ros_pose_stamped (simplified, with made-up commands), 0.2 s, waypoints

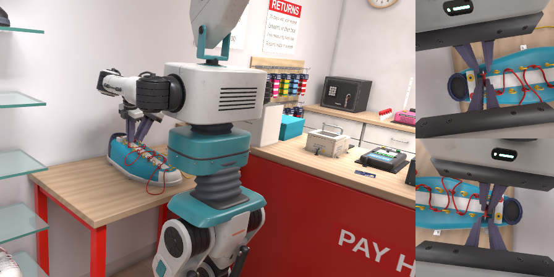R 622 -74 884, 10 42 -90, 98 10 15, 20. L 616 -27 887, 17 -13 -98, -98 -11 -16, 7. Base. Camera -769 788 1357, 70 -67 -26, -67 -74 10
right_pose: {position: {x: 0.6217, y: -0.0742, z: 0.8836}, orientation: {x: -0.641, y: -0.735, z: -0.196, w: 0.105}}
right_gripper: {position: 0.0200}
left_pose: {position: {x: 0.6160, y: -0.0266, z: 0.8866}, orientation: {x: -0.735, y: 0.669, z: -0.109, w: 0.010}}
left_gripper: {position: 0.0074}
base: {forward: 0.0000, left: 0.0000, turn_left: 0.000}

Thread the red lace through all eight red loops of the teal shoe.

right_pose: {position: {x: 0.6217, y: -0.0743, z: 0.8837}, orientation: {x: -0.641, y: -0.734, z: -0.196, w: 0.106}}
left_pose: {position: {x: 0.6154, y: -0.0235, z: 0.8876}, orientation: {x: -0.732, y: 0.671, z: -0.113, w: 0.007}}
left_gripper: {position: 0.0004}
